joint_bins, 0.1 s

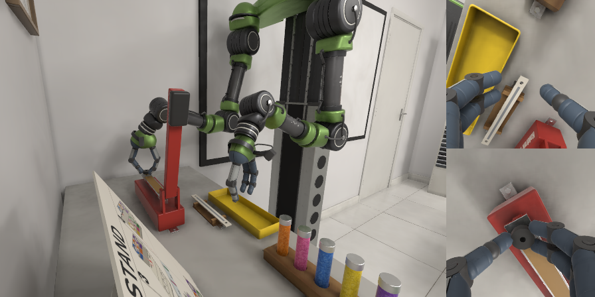R joints -13 10 97 -24 -75 -143, 578 -152 901, -1 0 -100, -91 41 0, 18, tips 0 -17 144, 12 18 146, -12 18 146. L joints -3 -14 127 -17 -77 -156, 422 235 928, -1 0 -100, 92 39 0, 42, tips 0 30 146, 12 -29 147, -12 -29 147. Torso joints 683. Base. Camera 764 662 1176, -53 -81 -23, -84 54 2

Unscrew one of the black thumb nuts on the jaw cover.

130 127 129 138 131 112 5 128 128 128 128 128 128 128 128 128 128 128 128 128 128 128 87 128 128 128 128 128 128 128 128 128 128 128 128 128
